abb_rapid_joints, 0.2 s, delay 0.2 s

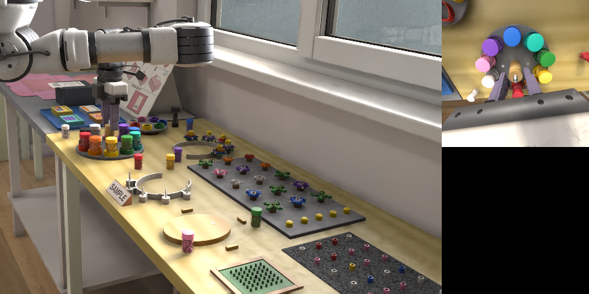R joints 16 94 -94 131 91 -84 96, 476 275 72, -1 0 -100, 32 -95 0, 36. Torso joints 579. Base. Camera 256 -1178 488, 33 89 -31, 94 -33 5
MoveAbsJ [15.7,94.5,-94.5,130.7,90.9,-83.8,95.8], vmax, fine, tool0;
g_MoveTo 35.8;
Set_torso [579.1];
Set_base [0.0,0.0,0.0];

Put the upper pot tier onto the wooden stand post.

MoveAbsJ [13.3,96.3,-89.0,121.7,96.1,-87.6,82.5], vmax, fine, tool0;
g_MoveTo 40.6;
Set_torso [577.7];
Set_base [-0.1,0.0,0.0];
